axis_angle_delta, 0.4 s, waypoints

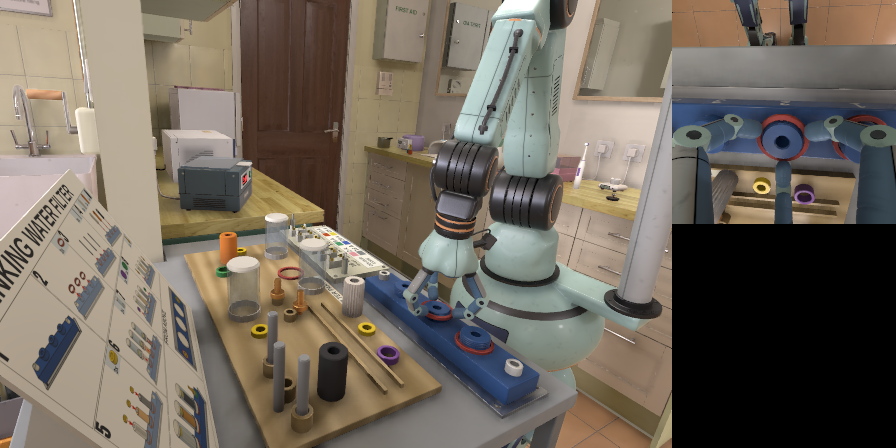R 266 75 50, -5 -9 -99, 51 85 -10, 49, tips 0 -34 137, 28 16 133, -28 15 133. Base. Camera 719 475 382, -49 -82 -31, -87 50 6

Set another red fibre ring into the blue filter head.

position: 0.0 0.0 -1.1; gripper: 3.4; thumb: 0.0 0.4 -0.2; index: -0.5 -0.4 -0.2; middle: 0.4 -0.2 -0.2
base: 0.0 0.0 0.0
